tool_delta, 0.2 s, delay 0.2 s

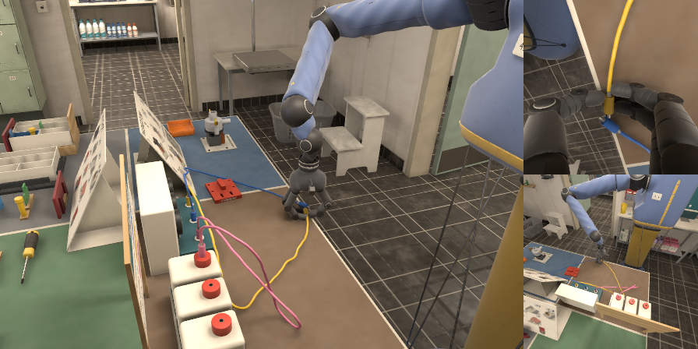R 138 763 1071, 0 100 -1, -100 0 1, 11, tips 0 -20 158, 15 9 160, -15 16 159. Base. Camera 764, 0 49 87, 100 0 0

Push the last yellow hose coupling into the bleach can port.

R500498503500500500489t500520490i500486492m500486493 B500500500
